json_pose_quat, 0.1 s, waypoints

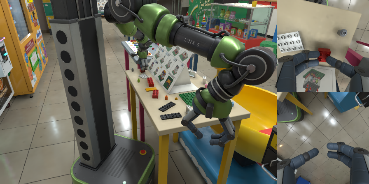R 576 -361 166, 0 0 -100, 100 0 0, 19, tips 0 -18 129, 12 17 131, -12 17 131. L 40 404 20, 0 0 -100, -71 71 0, 15, tips 0 16 129, 12 -16 130, -12 -16 130. Base. Camera 605 -820 542, -39 80 -46, 90 43 -3
{"right": {"position": [0.576, -0.361, 0.166], "rotation": [0.001, -0.707, -0.707, 0.000], "gripper": 0.019, "thumb": [0.000, -0.018, 0.129], "index": [0.012, 0.017, 0.131], "middle": [-0.012, 0.017, 0.131]}, "left": {"position": [0.040, 0.404, 0.020], "rotation": [0.000, 0.383, -0.924, 0.001], "gripper": 0.015, "thumb": [0.000, 0.016, 0.129], "index": [0.012, -0.016, 0.130], "middle": [-0.012, -0.016, 0.130]}, "base": [0.000, 0.000, 0.000]}

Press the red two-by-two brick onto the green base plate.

{"right": {"position": [0.577, -0.361, 0.165], "thumb": [0.000, -0.019, 0.129], "index": [0.012, 0.018, 0.131], "middle": [-0.012, 0.018, 0.131]}, "left": {"position": [0.040, 0.404, 0.022], "rotation": [-0.001, 0.386, -0.922, 0.002], "gripper": 0.011, "thumb": [0.000, 0.016, 0.130], "index": [0.012, -0.015, 0.130], "middle": [-0.012, -0.015, 0.130]}}
